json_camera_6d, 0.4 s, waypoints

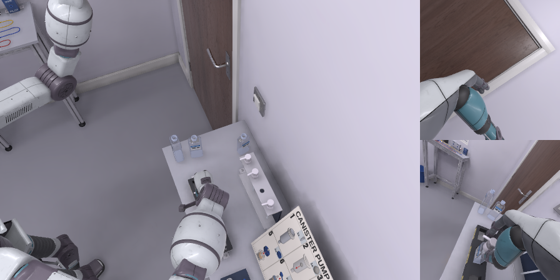R -22 203 1442, 3 52 85, -14 -84 52, 16, tips 19 39 152, 35 77 155, 9 73 153. L -152 -483 1098, 85 43 -30, -52 76 -40, 119, tips 21 14 152, 30 -130 154, 6 -130 154. Camera 1458, -5 -51 -86
{"right": {"position": [-0.022, 0.203, 1.442], "rotation": [-0.989, 0.139, -0.044, -0.141, -0.844, 0.517], "gripper": 0.016, "thumb": [0.019, 0.039, 0.152], "index": [0.035, 0.077, 0.155], "middle": [0.009, 0.073, 0.153]}, "left": {"position": [-0.152, -0.483, 1.098], "rotation": [-0.055, -0.492, -0.869, -0.516, 0.759, -0.397], "gripper": 0.119, "thumb": [0.021, 0.014, 0.152], "index": [0.030, -0.130, 0.154], "middle": [0.006, -0.130, 0.154]}}

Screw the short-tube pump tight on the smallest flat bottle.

{"right": {"position": [-0.022, 0.203, 1.442], "rotation": [-0.968, -0.197, 0.157, 0.250, -0.836, 0.488], "gripper": 0.000, "thumb": [0.027, 0.070, 0.141], "index": [0.031, 0.059, 0.148], "middle": [0.008, 0.062, 0.148]}, "left": {"position": [-0.152, -0.483, 1.098], "rotation": [-0.057, -0.494, -0.867, -0.515, 0.759, -0.399], "gripper": 0.119, "thumb": [0.021, 0.013, 0.152], "index": [0.030, -0.130, 0.154], "middle": [0.006, -0.130, 0.154]}}
